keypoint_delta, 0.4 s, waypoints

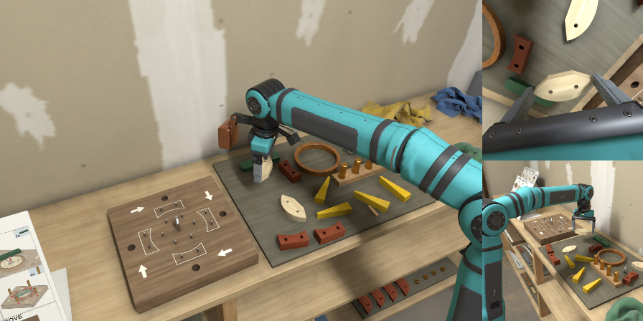R 59 745 814, 0 100 0, -35 0 -94, 103. Camera 1710, -1 67 75, 100 1 0

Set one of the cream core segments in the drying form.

R373463422535500467466500533
